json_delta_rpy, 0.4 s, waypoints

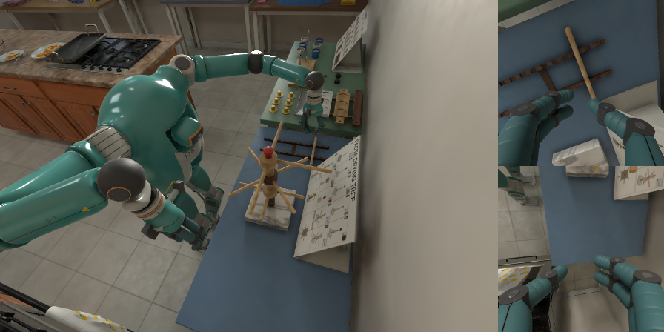R 367 -400 380, 18 1 -98, 98 0 18, 34, tips 0 -26 146, 12 25 146, -12 25 147. L 582 282 155, 7 -10 -99, 91 -40 10, 18, tips 0 18 146, 12 -17 147, -12 -17 147. Base. Camera 624 -547 902, -27 58 -77, 95 30 -10

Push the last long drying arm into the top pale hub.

{"right": {"position": {"x": 0.2, "y": -0.1, "z": -0.1}, "grip": 0.26, "thumb": {"thumb_x": 0.0, "thumb_y": 0.0, "thumb_z": 0.1}, "index": {"index_x": 0.0, "index_y": -0.4, "index_z": -0.1}, "middle": {"middle_x": 0.0, "middle_y": -0.6, "middle_z": 0.0}}, "left": {"position": {"x": 25.1, "y": 31.3, "z": -96.8}, "rotation": {"roll": 5.2, "pitch": 3.5, "yaw": 24.3}, "thumb": {"thumb_x": 0.0, "thumb_y": 0.1, "thumb_z": 0.0}, "index": {"index_x": 0.0, "index_y": -0.1, "index_z": 0.0}, "middle": {"middle_x": 0.0, "middle_y": -0.2, "middle_z": 0.0}}}
